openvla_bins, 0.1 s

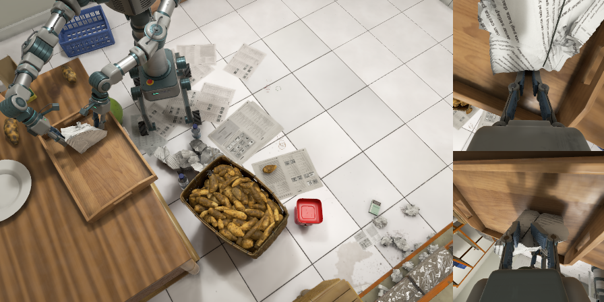R -666 -45 1306, 45 53 72, -52 -50 69, 32. L -557 -110 1397, -27 74 62, -87 -46 17, 14. Base. Camera 2075, -1 -42 -91

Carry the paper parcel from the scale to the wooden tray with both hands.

127 129 127 128 128 128 84 128 128 128 128 128 128 37 128 128 128
